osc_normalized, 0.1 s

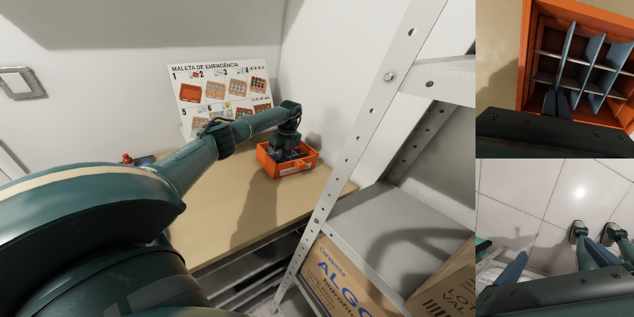R -104 -301 478, -1 0 -100, -31 95 0, 110. L 621 351 895, 0 -1 -100, 92 -40 0, 2. Base. Head 46 35. Camera 91 63 1314, 57 58 -58, 72 -70 0

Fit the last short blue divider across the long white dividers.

[0.000, 0.000, 0.000, 0.000, 0.000, 0.000, -1.00, -0.001, 0.000, -0.010, 0.000, 0.000, 0.000, 1.00, 0.000, 0.000, 0.000, 0.000, 0.000]
